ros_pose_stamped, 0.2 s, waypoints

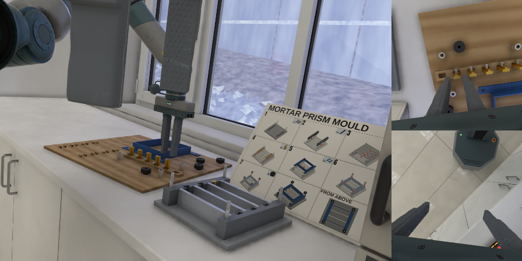R 496 -164 347, 0 0 -100, 0 100 0, 128. L 297 652 78, 0 0 -100, -90 43 0, 28. Base. Camera 575 -384 361, -19 96 -19, 97 21 13
right_pose: {position: {x: 0.4956, y: -0.1636, z: 0.3471}, orientation: {x: 0.000, y: -1.000, z: 0.001, w: 0.001}}
right_gripper: {position: 0.1280}
left_pose: {position: {x: 0.2972, y: 0.6524, z: 0.0783}, orientation: {x: 0.534, y: -0.845, z: -0.001, w: 0.001}}
left_gripper: {position: 0.0281}
base: {forward: 0.0000, left: 0.0000, turn_left: 0.000}

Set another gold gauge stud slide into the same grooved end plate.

right_pose: {position: {x: 0.4959, y: -0.1634, z: 0.3470}, orientation: {x: 0.000, y: -1.000, z: 0.000, w: 0.001}}
left_pose: {position: {x: 0.2972, y: 0.6524, z: 0.0543}, orientation: {x: 0.540, y: -0.841, z: 0.002, w: -0.002}}
